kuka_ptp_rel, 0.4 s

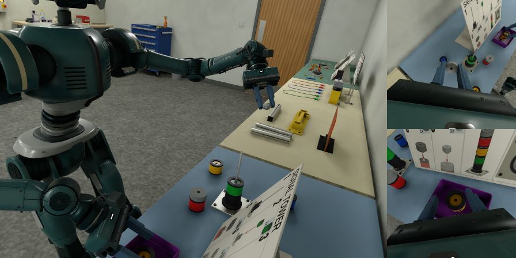R joints 32 65 -54 112 -138 33 26, 511 -241 63, 68 37 -63, 47 -88 0, 66. L joints 71 46 -45 79 -90 73 136, 623 239 297, 48 -57 -67, -86 -45 -24, 27. Torso joints 413. Base. Camera 753 -576 549, -38 83 -42, 89 46 10

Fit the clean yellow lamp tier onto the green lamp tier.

R: PTP_REL {A1 5.34, A2 -8.63, A3 -2.51, A4 3.61, A5 -1.07, A6 7.07, A7 -1.39}
L: GRIP(16.8)
